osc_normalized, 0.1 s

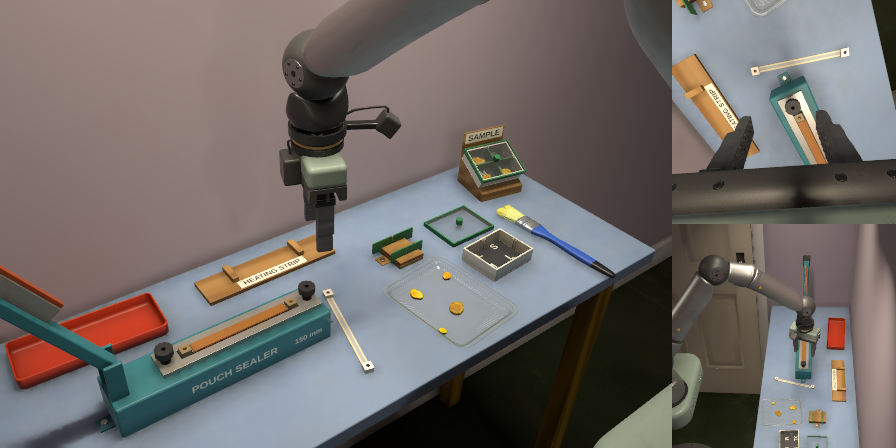R 549 214 170, 0 0 -100, -93 36 0, 61. Camera -42 614 685, 66 -48 -58, -58 -81 1

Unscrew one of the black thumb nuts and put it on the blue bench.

[-0.008, 0.031, -0.087, 0.001, 0.000, -0.212, 0.20]
